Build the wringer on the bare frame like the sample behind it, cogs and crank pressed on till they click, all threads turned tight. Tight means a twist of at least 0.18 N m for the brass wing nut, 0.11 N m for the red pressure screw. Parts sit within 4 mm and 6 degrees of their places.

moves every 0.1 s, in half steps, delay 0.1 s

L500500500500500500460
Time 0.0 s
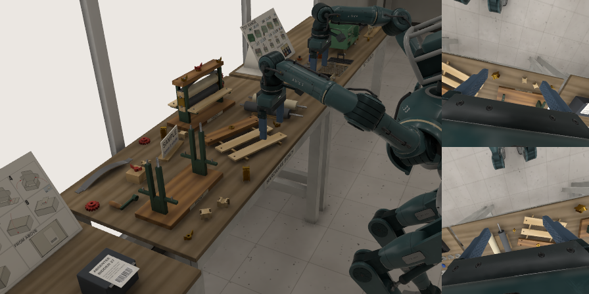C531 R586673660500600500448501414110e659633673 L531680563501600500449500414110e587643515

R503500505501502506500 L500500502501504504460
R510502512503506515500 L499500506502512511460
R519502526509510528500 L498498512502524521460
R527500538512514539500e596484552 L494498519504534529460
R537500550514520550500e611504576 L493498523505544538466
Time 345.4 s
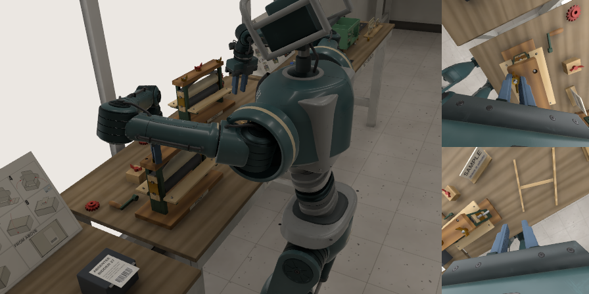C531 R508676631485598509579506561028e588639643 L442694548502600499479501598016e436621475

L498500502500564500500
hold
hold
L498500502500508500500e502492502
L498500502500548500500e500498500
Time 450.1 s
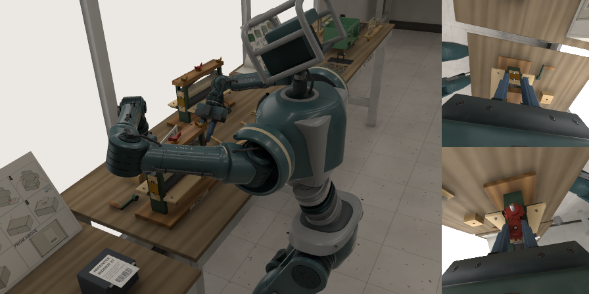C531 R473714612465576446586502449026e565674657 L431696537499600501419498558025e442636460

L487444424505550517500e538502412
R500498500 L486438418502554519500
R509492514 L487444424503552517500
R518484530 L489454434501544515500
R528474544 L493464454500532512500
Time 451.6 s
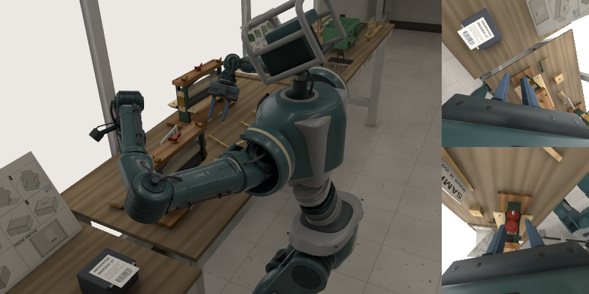C531 R489701634468581450595529487040e582667658 L426677510481597513470482594025e455642434

R553474562538432536500
R552472564536430534500
R552472564536428532500
R552474564536426532500
R552474564534424531500
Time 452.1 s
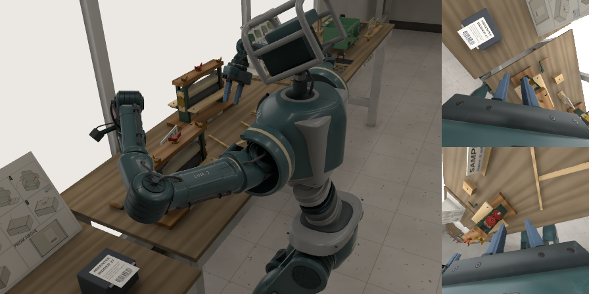C531 R504694652472587459566548557040e591664657 L427677510481597513470482594025e455642434

R552474564533426527500
R552474564534424525500
R552472564534424525500
R549474559530428522500
R543478552527436518500
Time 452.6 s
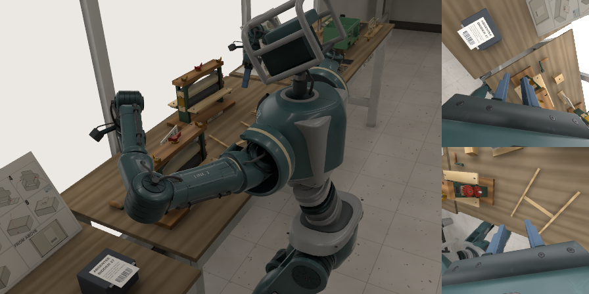C531 R518686669475592468499532595040e595661656 L427677510481597513470482594025e455642434

R534482542522446515500
R524488531516460511500
R516492522511472508500
R510496512505486503500
R505496505504494501500
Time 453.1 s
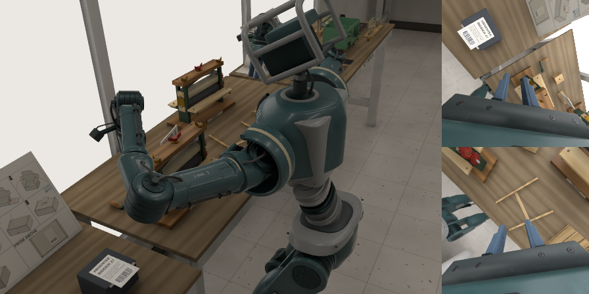C531 R526682678477594473459515590040e596661655 L427677510481597513470482594025e455642434

hold
R500500500
hold
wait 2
B500500501
B499500507
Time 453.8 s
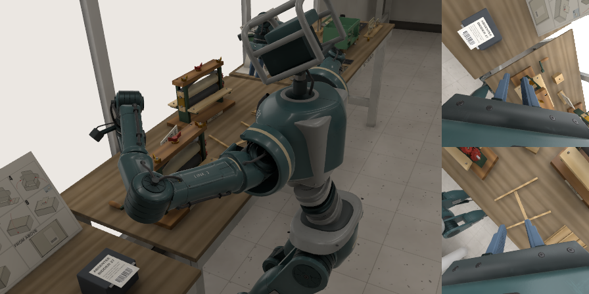C531 R526682679478594474457514589040e596660655 L427677510481597513470482594025e455642434

B497499518
B495499531
B493499543
B492499554
B491498563
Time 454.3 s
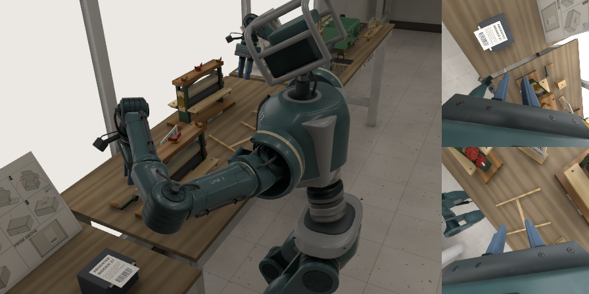C531 R509682673481594471446514583040e581660659 L433677493480597510457482589025e471642420

B490498568
R500500500 B489498572
B488498575
B489497574
B489497571
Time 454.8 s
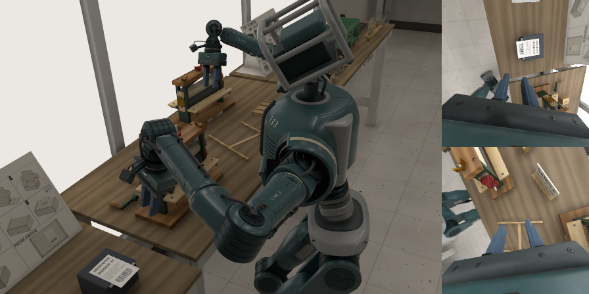C531 R477682654490594467425514565040e550660660 L452677459478597504435482574025e509642401

B490498567
B491499559
B492499552
L500500500 B494499541
B496499529
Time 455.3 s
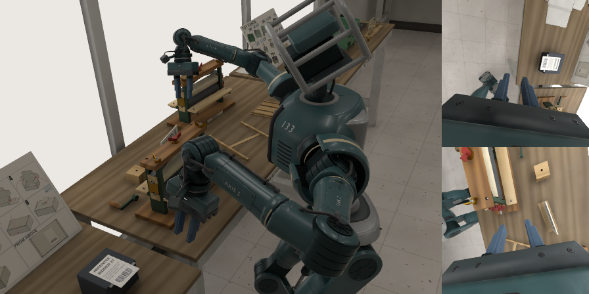C531 R456682633497594466413514547040e526660655 L473677438477597499421482558025e542643393

B498499516
B499499507
B500499510
B500498522
B500496536
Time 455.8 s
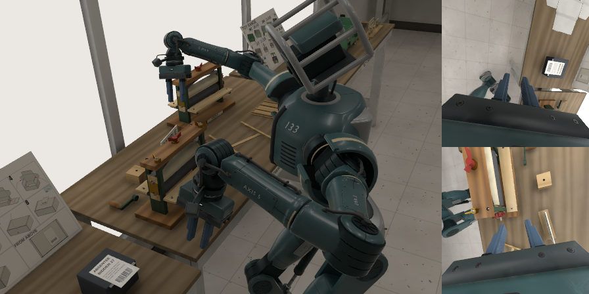C531 R450682627499594466410514542040e519660653 L479676433477597498417482553025e550642392

B500495547
B500494556
B500493565
B500493570
B500492573
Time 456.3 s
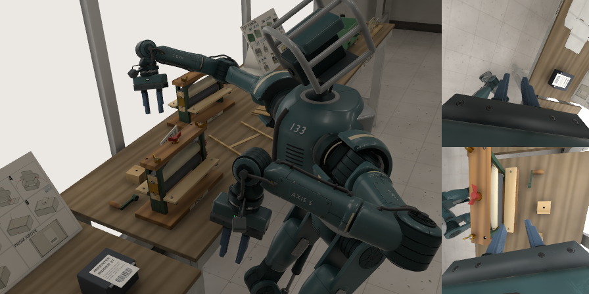C531 R430682602507594466403514521040e491660642 L501677419478597493408482534025e580642395

B500492575
B500492575
B500493570
B500493566
B500494559
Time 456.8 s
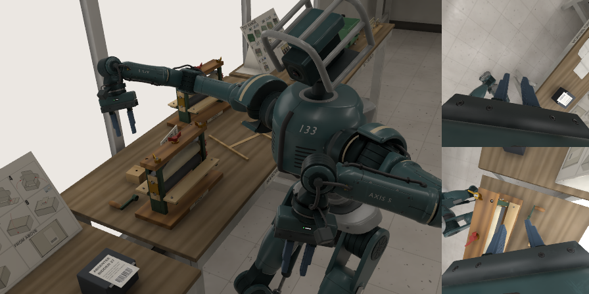C531 R413682565516594470401514494040e461660621 L532677410481597487402482507025e614643408

B500495548
B500496538
B499497527
B499498514
hold
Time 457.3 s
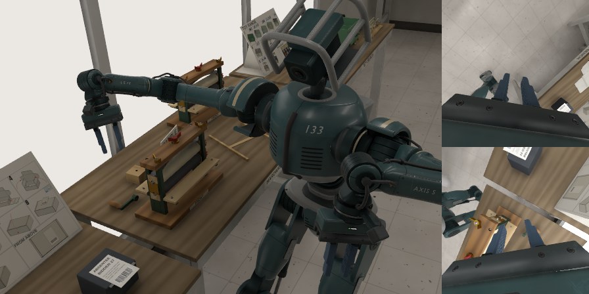C531 R409682547519594472403514481040e449660609 L547677408483597485402482494025e629643417

hold
hold
hold
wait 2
R500496500 L500496500
R500484500e500484500 L500484500e500484500
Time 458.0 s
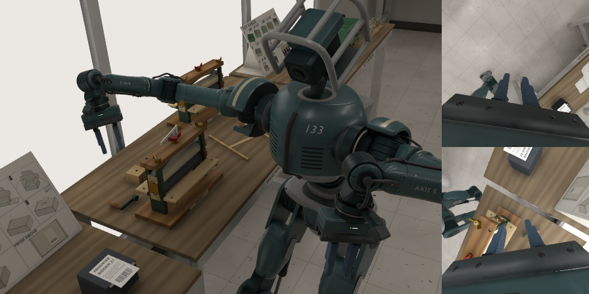C531 R409682547519594472403514481040e449660609 L547676408483597485402482494025e629642417

R500468500e500466500 L500468500e500466500
R500456500e500456500 L500456500e500456500
R500448500e498456498 L500448500e498454500
R500450500e498458498 L500450500e498456500
R500456500e498458498 L500456500e500458500
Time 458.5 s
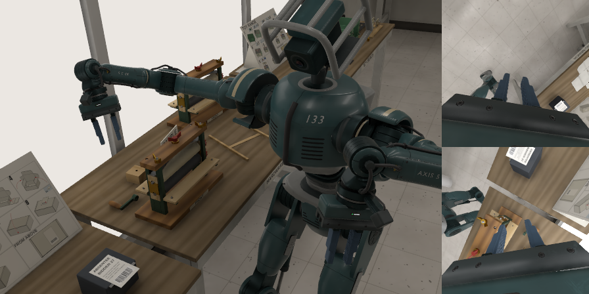C531 R409671547519594472403514481040e449650608 L547665408483597485402482494025e628631417

R500458500e500458500 L500458500e500458500
R500460500e500458500 L500460500e500458500
R500466500e501458504 L500466500e502460500
R500480500e503468505 L500482500e502472500
hold
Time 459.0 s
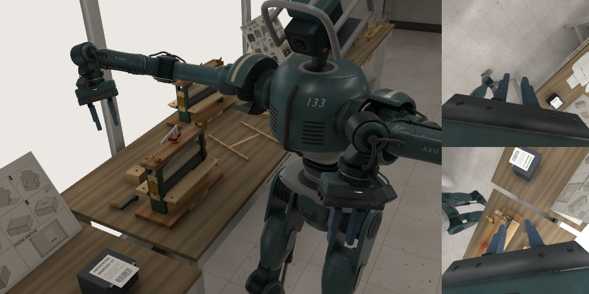C531 R409661547519594472403514481040e449640608 L547656408483597485402482494025e628622417

L500500500
hold
hold
hold
R497524505500492502500
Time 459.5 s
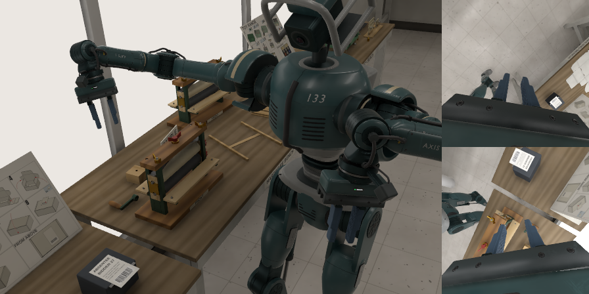C531 R409660547519594472403514481040e449639609 L547655408483597485402482494025e629621417

R491554513498484502500
R485586522496478501500
R482606527495472503500
R482616529495466505500
R480618529495466505500
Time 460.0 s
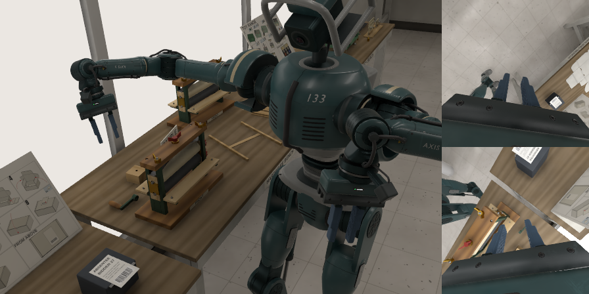C531 R406681552523594474408512462040e452641612 L547655408483597485402482494025e629621417

R480616529493466505500
R480618529493466505500
R480618529493466505500
R482618529493466505500
R482616529493466503500
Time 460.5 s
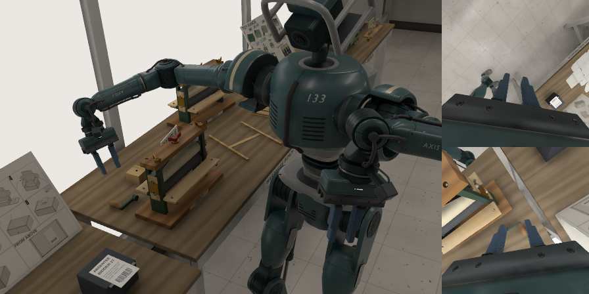C531 R401713560529593476426506433040e450650607 L547655408483597485402482494025e629621417

R483608525493468503500
R486588520493474503500
R489562514495482503500
R494536509
R497516504500496502500
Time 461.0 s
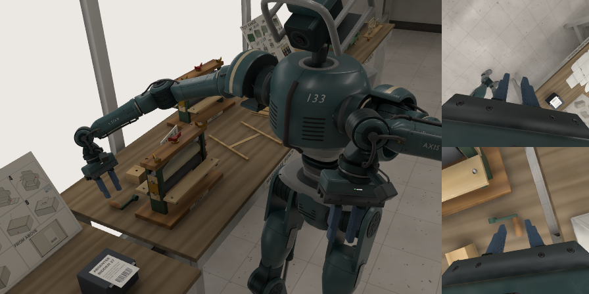C531 R397737566533592478443501418040e447661596 L547655408483597485402482494025e629621417

R498506502
hold
hold
R500498500
hold
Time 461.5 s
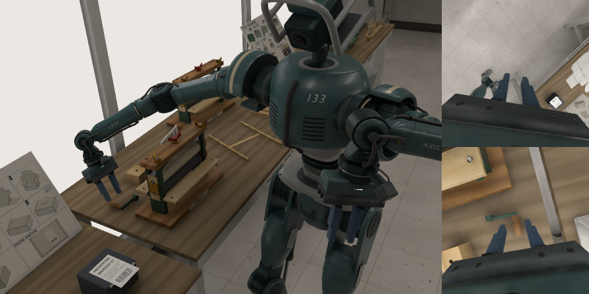C531 R397739567533592478444501417040e447661596 L547655408483597485402482494025e629621417

hold
hold
R500516500500498500500
R500532500
R500538498500498498500
R500532498
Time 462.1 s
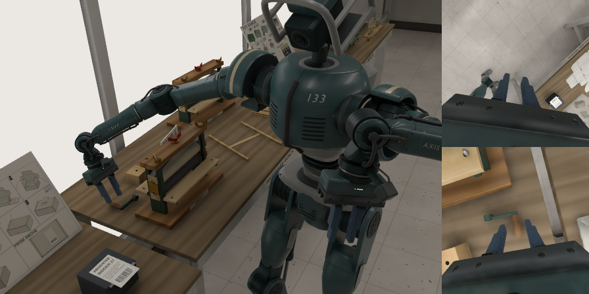C531 R397743567534592479445501417040e446664591 L547655408483597485402482494025e629621417

R500520498
R500512500502500502460
hold
R500502500500500500500
hold
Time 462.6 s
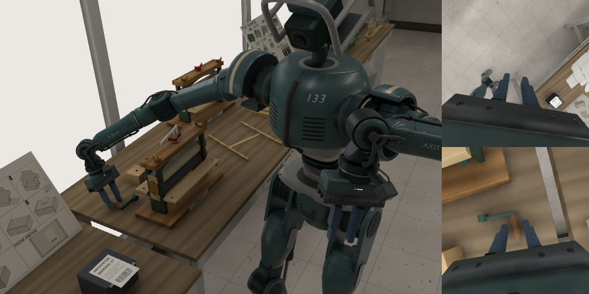C531 R397747566533592479445501416024e446666589 L547655408483597485402482494025e629621417

hold
hold
R500496500
R500482500
R500466500
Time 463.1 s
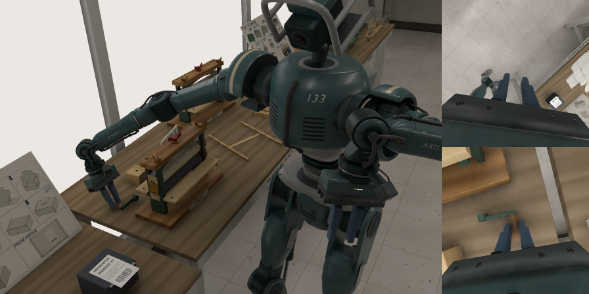C531 R397747566534592479445501416018e446665590 L547655408483597485402482494025e629621417

R500462500
R500462500
R501452496500500502500
R503436495501502504500
R506408491501504506500
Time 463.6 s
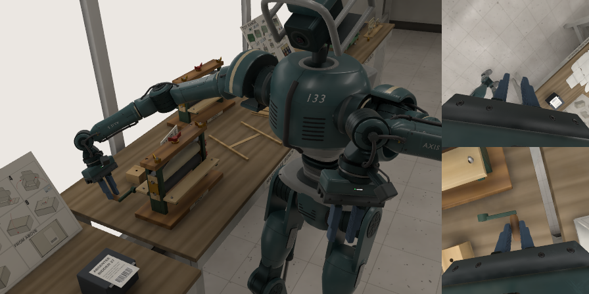C531 R397735566532592480445500416018e447658600 L547655408483597485402482494025e629621417

R507386485500504508500
R505376485500502510500
R507376485500502508500
R508374483500504508500
R510374482500504508500
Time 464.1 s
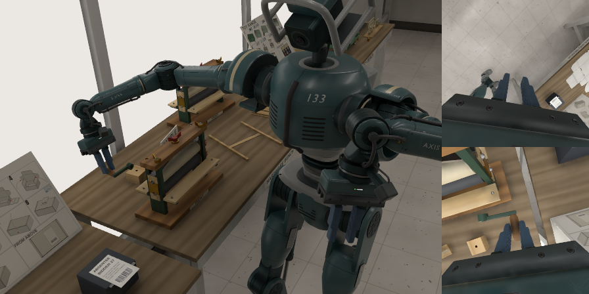C531 R399703562523595480442496418018e451644611 L547655408483597485402482494025e629621417

R516380473501506504500
R527396459502510498500e490484490
R547434432505516485500e483496474
R563474411505522475500
R556496417506520481500
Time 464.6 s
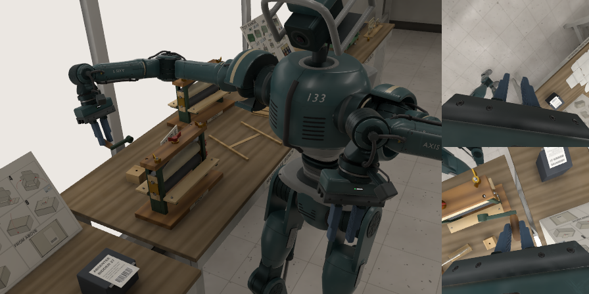C531 R407678549523595480434500425018e449642607 L547655408483597485402482494025e629620417

R541500439504516491500
R524500464501510496500
R511500484
R503500495500502500500
R500500498
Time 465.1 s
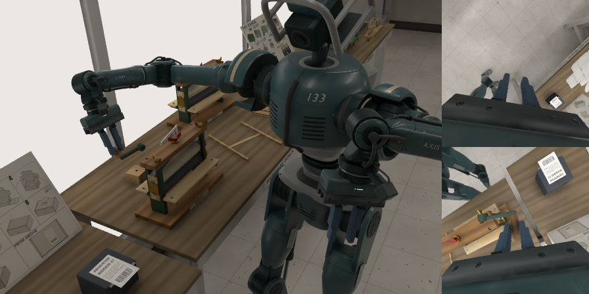C531 R415678537528594479426507433018e447643604 L547655408483597485402482494025e629620417

hold
hold
B500500496
B500501486
B499502472
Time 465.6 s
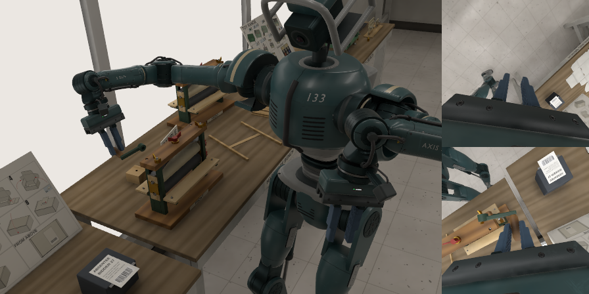C531 R415678539527594479425507434018e448643606 L545655408483597485402482496025e627620416

B498502459
B498503446
B498504438
B498504432
B498504428
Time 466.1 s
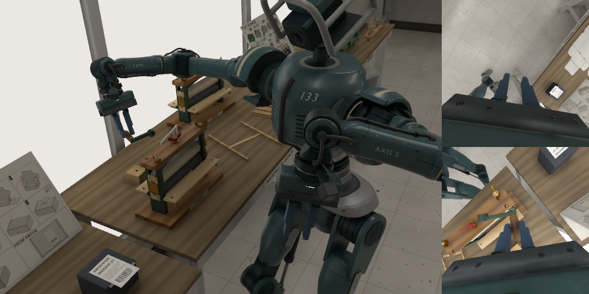C531 R420678566523594474414507449018e462643623 L524655413480597489403482514025e609620407

B498504428
B498504433
B499504440
B499503447
B499502460
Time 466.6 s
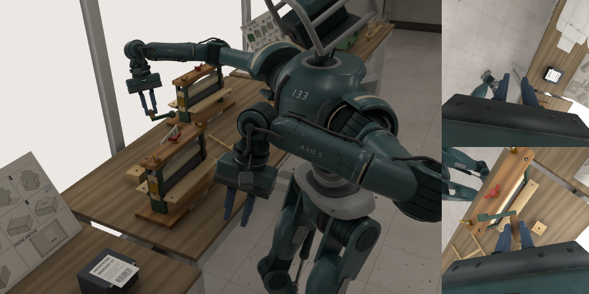C531 R436678602515594469404506474018e495643648 L495655427478597494410482540025e571620398

B499501474
B499501487
B500500492
B503499484
B505497469
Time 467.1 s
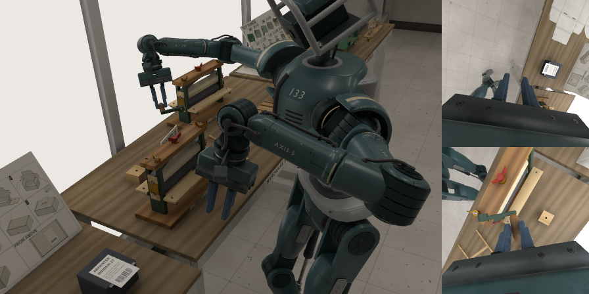C531 R442677611512594468402507481018e503643652 L488655432478597496413482546025e562620398

B506496454
B507495443
B509495435
B509494429
B509494429
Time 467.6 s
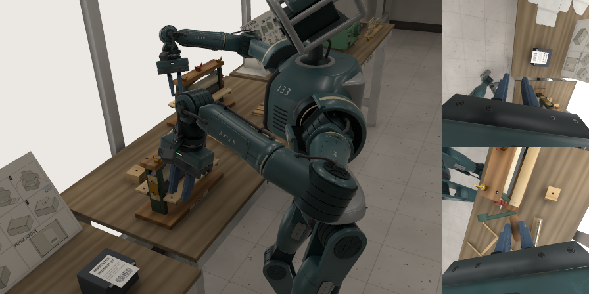C531 R457678639505594466400507503018e527643665 L463655454477597501425482564025e528620404

B509494430
B509494433
B508495441
B506496451
B504497465
